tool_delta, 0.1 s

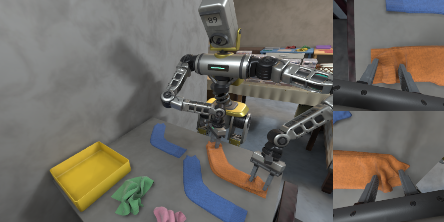R 227 616 750, -9 100 -2, -20 0 98, 46. L 338 615 471, -34 91 -25, -60 0 80, 46. Base. Camera 637, -4 45 89, 100 8 0

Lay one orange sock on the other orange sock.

R501504501500500500500 L500496501500500500500 B500500500
